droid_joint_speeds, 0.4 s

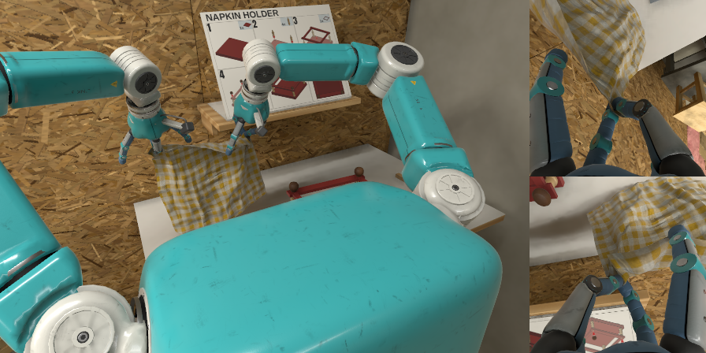R joints 118 50 -75 102 93 -88 43, 484 -95 298, 50 1 -87, 70 58 41, 0, tips 0 0 121, 75 0 122, 0 8 123, -77 0 121. L joints 137 57 -103 104 -71 68 -106, 484 126 304, 46 -7 -88, -89 -9 -46, 0, tips 0 1 122, 75 0 122, 0 -5 127, -75 0 122. Torso joints 380. Base. Camera -248 178 603, 80 -35 -49, -42 -91 -4

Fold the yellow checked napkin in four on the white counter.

[0.00, 0.00, 0.00, 0.01, -0.01, 0.00, -0.03, 1.00, 0.000, 0.000, 0.000, 0.000, 0.000, 0.000, 0.000, 0.000, 0.000, 0.000, 0.000, 0.000, 0.03, -0.01, -0.03, -0.03, 0.05, 0.00, -0.09, 1.00, 0.000, 0.000, 0.000, 0.000, 0.000, 0.000, 0.000, 0.000, 0.000, 0.000, 0.000, 0.000, 0.000, 0.000, 0.000, 0.000]
